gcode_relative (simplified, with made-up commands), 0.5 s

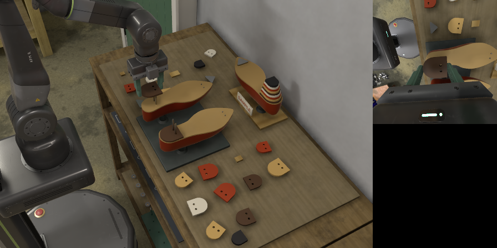R 410 -45 1038, 0 0 -100, 100 1 0, 60. Base. Camera 106 -909 1919, 29 59 -76, 90 -44 0

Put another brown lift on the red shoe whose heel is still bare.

G91 G1 X-0.4 Y-0.1 Z-6.8 A0.0 B0.0 C0.0 S49.9
